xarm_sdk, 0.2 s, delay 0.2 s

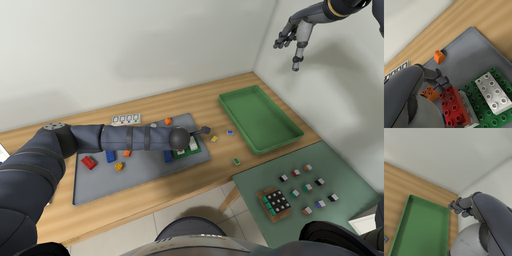R 533 -300 433, 0 0 -100, 100 0 0, 96, tips 15 -12 123, 21 106 124, 4 106 125, -13 107 122, -28 104 102. L 488 33 61, -1 0 -100, -96 -27 0, 58, tips 15 -10 124, 23 -83 125, 6 -83 125, -10 -43 55, -22 -42 50. Camera 124 -6 665, 59 -4 -81, -7 -100 0
right.set_servo_cartesian([532.7, -300.1, 432.6, -180.0, 0.0, 90.0])
right.set_gripper_position(850)
right.move_thumb(14.9, -12.0, 123.1)
right.move_index(21.1, 105.6, 124.2)
right.move_middle(3.9, 106.3, 125.3)
right.move_ring(-12.5, 106.7, 121.6)
right.move_little(-28.2, 104.3, 102.2)
left.set_servo_cartesian([488.4, 32.8, 61.3, 179.7, 0.3, -74.1])
left.set_gripper_position(512)
left.move_thumb(15.3, -10.2, 124.3)
left.move_index(23.5, -82.9, 125.4)
left.move_middle(6.2, -83.0, 125.3)
left.move_ring(-10.5, -43.4, 55.4)
left.move_little(-22.1, -42.1, 50.5)

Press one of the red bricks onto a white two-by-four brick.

right.set_servo_cartesian([532.4, -299.3, 432.9, -180.0, 0.0, 90.0])
left.set_servo_cartesian([489.7, 31.0, 60.0, 180.2, -0.1, -74.5])
left.set_gripper_position(383)
left.move_thumb(17.1, -37.9, 119.4)
left.move_index(22.5, -68.4, 124.1)
left.move_middle(5.5, -69.6, 122.9)
left.move_ring(-10.7, -43.7, 55.2)
left.move_little(-21.3, -41.2, 51.2)
